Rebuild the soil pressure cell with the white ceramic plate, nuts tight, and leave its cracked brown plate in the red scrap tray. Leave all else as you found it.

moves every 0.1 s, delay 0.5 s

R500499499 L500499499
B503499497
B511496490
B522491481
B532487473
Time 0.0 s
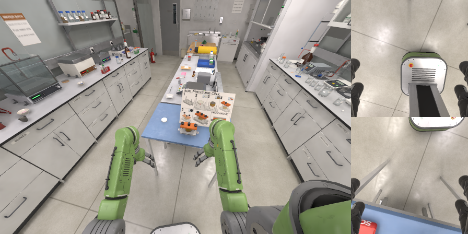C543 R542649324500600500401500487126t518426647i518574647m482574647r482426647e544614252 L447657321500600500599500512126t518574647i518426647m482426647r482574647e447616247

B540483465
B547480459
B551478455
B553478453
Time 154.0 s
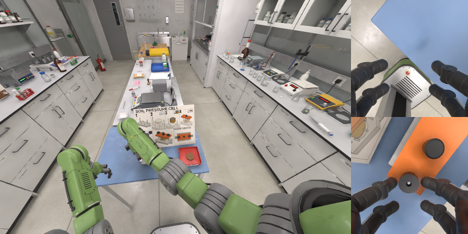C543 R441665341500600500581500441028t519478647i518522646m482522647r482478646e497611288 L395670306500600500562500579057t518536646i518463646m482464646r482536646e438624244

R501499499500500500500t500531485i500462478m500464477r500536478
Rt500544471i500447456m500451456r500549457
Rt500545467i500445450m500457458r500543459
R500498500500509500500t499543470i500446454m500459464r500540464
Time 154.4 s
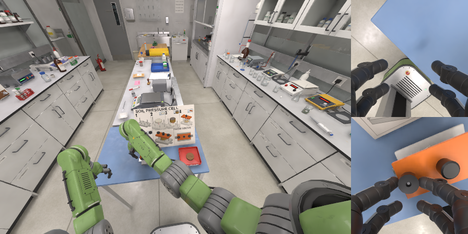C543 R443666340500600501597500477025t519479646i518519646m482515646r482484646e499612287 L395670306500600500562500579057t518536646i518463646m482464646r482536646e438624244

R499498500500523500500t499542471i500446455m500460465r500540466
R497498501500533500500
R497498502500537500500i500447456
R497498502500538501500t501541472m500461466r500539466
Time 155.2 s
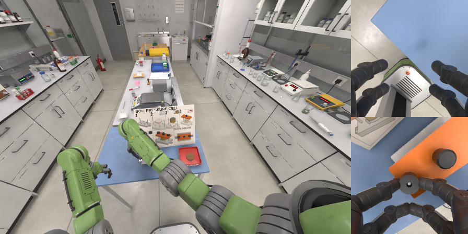C543 R441666341500600500579500439019t518483645i518517645m482504640r482495641e497611288 L395670305500600500562500579057t518536646i518463646m482464646r482536646e439624244

R501498505501539500500
R502498505501540500500
R503498504500540500500t500540473i500448458m500462467r500538468
R504498504500539500500
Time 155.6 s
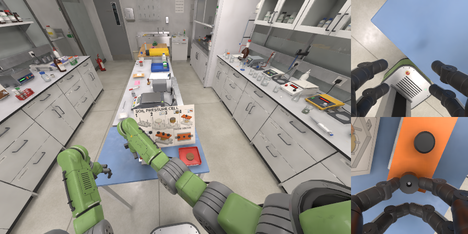C543 R439666343500600500525500403019t519483645i518517645m482504641r482495641e496611290 L395670305500600500562500579057t518536646i518463646m482464646r482536646e439624244

R504498504500539500500
R505498503500540500500
R506497503500540500500
R506498502500539500500
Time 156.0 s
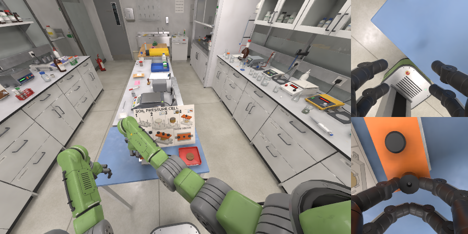C543 R439666345500600500473500404019t519483645i518517645m482504641r482495641e495610292 L395670305500600500562500579057t518536646i518463646m482464646r482536646e439624244

R507498501500539500500
R506497500500531500500
R504498499500515500500
hold
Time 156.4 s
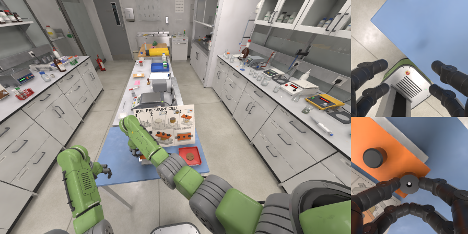C543 R441666348500600500424500435019t519483645i518518645m482504641r482495641e495610293 L395670305500600500562500579057t518536646i518463646m482464646r482536646e439624243

Rt499540474i500448460m500462468r500538469
hold
R501497498t500522490i500469485m500478487r500522487
Rt501500500i500499500m500499500r500501500
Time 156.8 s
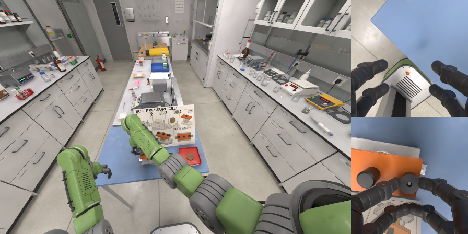C543 R442666348500600500404500472019t519483645i518518645m482504641r482495641e496611293 L395670305500600500562500579057t518536646i518463646m482464646r482536646e439624243

R501497499t501499500i500501500m500501500r500499500
R501497499t500499499
R502492498t500499499i500501499m500501499r500499499
R502483498t500499499i500501499m500501499r500499499
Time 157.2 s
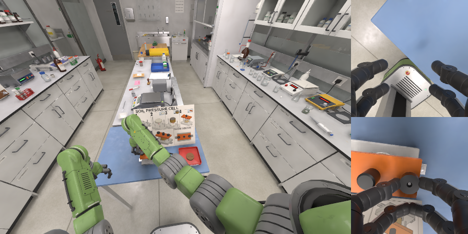C543 R442666348500600500404500473020t518482646i518518646m482504641r482495641e496611293 L395670305500600500562500579057t518536646i518463646m482464646r482536646e439624244

R508475497501497500500t500495500i500505500m500507501r500493501
R519468493500492500500t500495501m500514504r500487504
R535473487500485499500i500504501m500515504r500486504
R548486482500479499500t500498501i500502501m500512503r500489503
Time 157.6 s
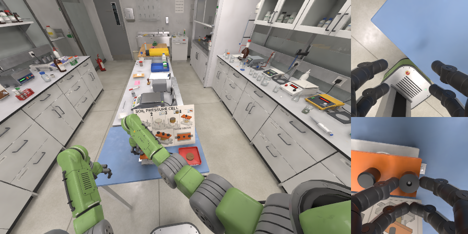C543 R442664349500600500404500472025t519480645i518521646m482507642r482492642e496610294 L395670305500600500562500579057t518536646i518463646m482464646r482536646e438624244

R556497478499475499500m500507502r500493502
R558500478499474499500i500501500m500504501
R557505478499474498500
R554513479499475498500r500498500
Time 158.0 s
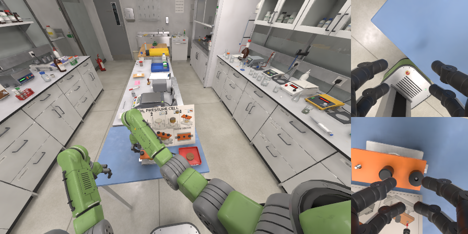C543 R453652345500600501410500457034t519475646i518525646m482520645r482480645e501612291 L395670305501600500562500579057t518536646i518463646m482464646r482536646e439624244

R543526484499480498500m500501500
R526543491498488498500r500499500
R512547496499495499500
R505537498
